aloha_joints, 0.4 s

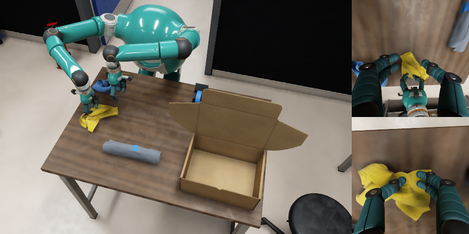R joints 125 66 -90 96 -75 83 55, 541 -178 16, -3 -1 -100, -100 0 3, 21, tips 0 -18 143, 12 20 146, -12 20 146. L joints 147 41 -91 82 -65 89 70, 519 -16 158, 8 1 -100, 100 -1 8, 47, tips 0 33 145, 12 -31 147, -12 -32 147. Torso joints 351. Base. Camera 1321 470 1184, -58 -15 -80, -25 97 1
[2.559, 0.710, -1.581, 1.425, -1.128, 1.546, 1.216, 0.37, 0.000, 0.033, 0.145, 0.012, -0.031, 0.147, -0.012, -0.032, 0.147, 2.178, 1.143, -1.578, 1.675, -1.318, 1.443, 0.967, 0.17, 0.000, -0.018, 0.143, 0.012, 0.020, 0.146, -0.012, 0.020, 0.146, 0.351, 0.000, 0.000, 0.000]

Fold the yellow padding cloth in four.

[2.559, 0.709, -1.581, 1.424, -1.128, 1.547, 1.215, 0.38, 0.000, 0.033, 0.146, 0.012, -0.031, 0.147, -0.012, -0.031, 0.147, 2.171, 1.139, -1.581, 1.670, -1.319, 1.440, 0.964, 0.01, 0.000, -0.006, 0.140, 0.012, 0.009, 0.142, -0.012, 0.009, 0.142, 0.351, 0.000, 0.000, 0.000]
